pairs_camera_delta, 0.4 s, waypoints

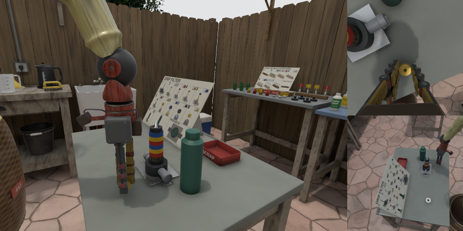R -123 166 464, -2 96 27, 11 27 -96, 27. Base. Camera 338, 2 -96 -27

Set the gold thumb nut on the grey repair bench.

position x=+0 y=+22 z=+6 rotation rx=-0.1 ry=+4.6 rz=+1.3 grip=-27 | base forward=+0 left=+0 turn_left=+0.0
